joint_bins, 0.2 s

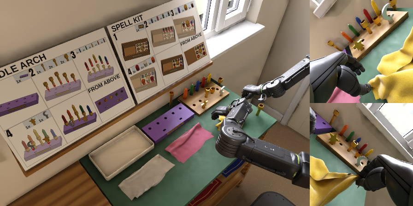R joints 113 34 -126 117 43 -61 103, 548 -108 106, 18 0 -98, 98 0 18, 0, tips 12 38 104, 18 43 106, 3 41 107, -11 38 102, -24 40 92. L joints 96 30 -110 105 52 -66 87, 555 70 64, -1 0 -100, -100 0 1, 31, tips 13 -18 104, 18 -61 105, 3 -62 105, -10 -62 102, -23 -64 92. Torso joints 650. Base. Camera 120 905 1091, 53 -45 -72, -65 -76 0

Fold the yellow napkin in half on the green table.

128 128 128 128 128 128 128 0 128 128 128 128 128 128 128 128 128 128 128 128 128 128 128 121 124 127 122 122 131 130 101 128 128 128 128 128 128 128 128 128 128 128 128 128 128 128 128 128 128 128
